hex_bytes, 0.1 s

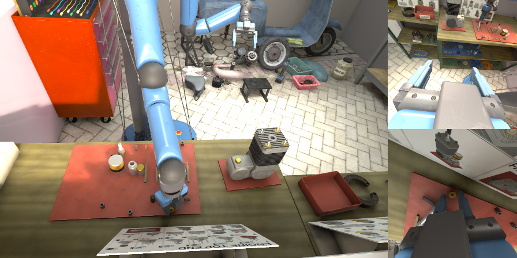R -16 770 352, 0 100 0, -78 0 -63, 30. L 300 545 1114, -3 54 -84, -100 0 4, 94. Base. Camera 803, 6 72 69, 100 -8 0

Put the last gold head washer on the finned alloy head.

800800831800800800ADB800800800800800800000800800800
